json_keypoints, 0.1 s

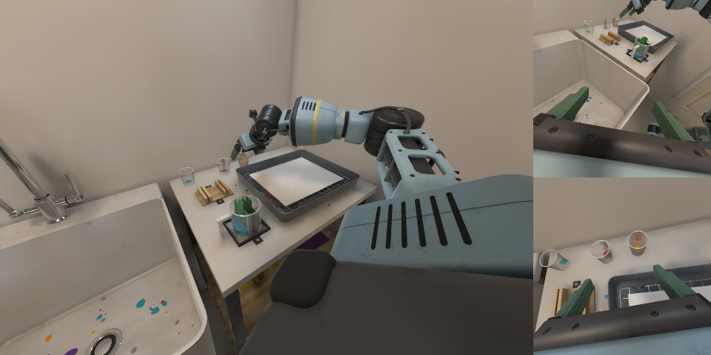R 601 -579 123, 65 -23 -73, -33 -95 1, 104. L 448 86 165, 14 -86 -50, -99 -16 1, 110. Base. Head -58 32. Camera 185 -76 407, 46 -72 -52, -84 -54 0
{"right": {"points": [523.1, -551.0, 209.7, 621.1, -520.2, 122.1, 580.7, -637.0, 123.0]}, "left": {"points": [431.2, 188.8, 224.7, 383.5, 75.3, 165.8, 511.8, 96.7, 164.2]}, "base": [0.0, 0.0, 0.000], "head": [-1.005, 0.552]}

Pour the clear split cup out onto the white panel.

{"right": {"points": [479.9, -521.4, 219.2, 569.7, -471.9, 131.5, 552.4, -594.1, 131.7]}, "left": {"points": [431.3, 188.7, 224.7, 383.7, 75.2, 165.7, 511.9, 96.8, 164.2]}, "head": [-1.003, 0.553]}
